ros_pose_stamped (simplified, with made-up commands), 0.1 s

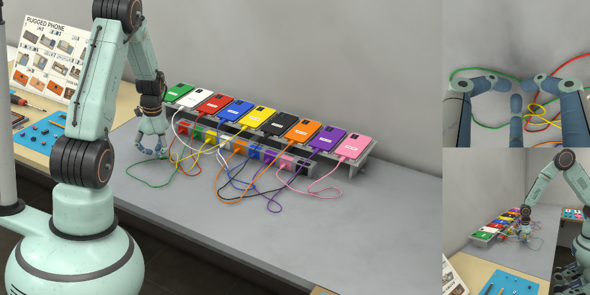R 397 108 25, -1 0 -100, 63 -78 0, 16, tips 0 -16 133, 14 8 133, -14 8 133. Base. Camera -874 -842 1019, 74 41 -53, 48 -87 0
pose: {position: {x: 0.3967, y: 0.1079, z: 0.0246}, orientation: {x: 0.943, y: 0.332, z: -0.004, w: 0.000}}
gripper: {position: 0.0161}
thumb: {thumb_x: 0.0000, thumb_y: -0.0163, thumb_z: 0.1328}
index: {index_x: 0.0137, index_y: 0.0077, index_z: 0.1328}
middle: {middle_x: -0.0140, middle_y: 0.0080, middle_z: 0.1325}
base: {forward: 0.0000, left: 0.0000, turn_left: 0.000}

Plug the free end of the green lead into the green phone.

pose: {position: {x: 0.3974, y: 0.1076, z: 0.0098}, orientation: {x: 0.938, y: 0.348, z: -0.004, w: 0.000}}
gripper: {position: 0.0163}
thumb: {thumb_x: 0.0000, thumb_y: -0.0167, thumb_z: 0.1323}
index: {index_x: 0.0140, index_y: 0.0078, index_z: 0.1330}
middle: {middle_x: -0.0143, middle_y: 0.0081, middle_z: 0.1318}
base: {forward: 0.0002, left: 0.0000, turn_left: 0.000}
